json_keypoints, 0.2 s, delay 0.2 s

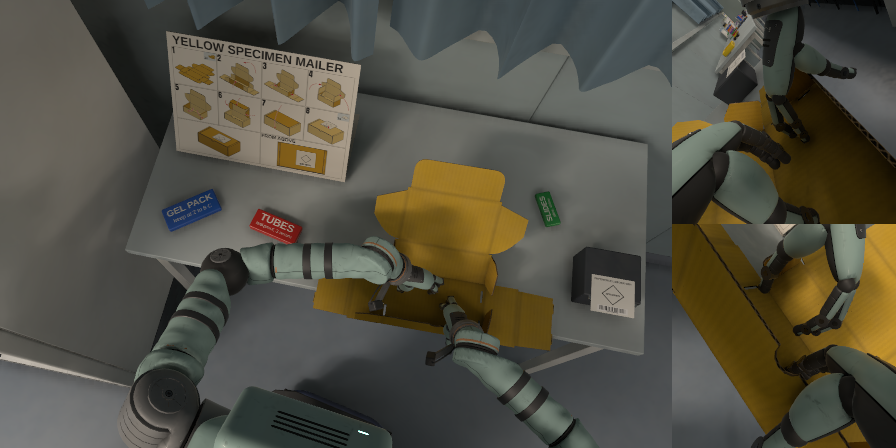R 431 -164 820, -10 -5 -99, 91 40 -11, 81, tips 13 -10 103, 18 89 104, 3 89 105. L 479 -73 846, 0 0 -100, -37 93 0, 51, tips 13 -10 105, 17 -71 106, 3 -76 105. Base. Camera 130 -23 2070, 33 13 -94, 37 -93 0
{"right": {"points": [442.8, -158.3, 938.9, 384.9, -183.9, 825.2, 476.5, -143.9, 814.0], "thumb": [12.9, -10.1, 102.7], "index": [17.8, 89.4, 104.1], "middle": [3.3, 88.9, 104.5]}, "left": {"points": [478.3, -72.4, 965.6, 465.5, -40.1, 845.4, 491.6, -105.7, 845.7], "thumb": [13.0, -10.1, 104.9], "index": [17.2, -70.7, 105.7], "middle": [3.4, -75.7, 104.8]}, "base": [0.0, 0.0, 0.000]}

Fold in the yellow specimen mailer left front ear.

{"right": {"points": [444.7, -158.0, 931.2, 383.3, -184.5, 819.5, 474.5, -144.5, 805.2], "thumb": [12.4, -13.8, 100.5], "index": [17.7, 89.4, 104.3], "middle": [4.7, 89.9, 106.3]}, "left": {"points": [456.3, -47.0, 1015.9, 435.7, -26.0, 894.8, 472.1, -82.8, 897.6], "thumb": [12.6, -8.8, 104.6], "index": [17.2, -69.3, 105.6], "middle": [3.6, -69.7, 105.3]}, "base": [-0.1, 0.0, 0.000]}
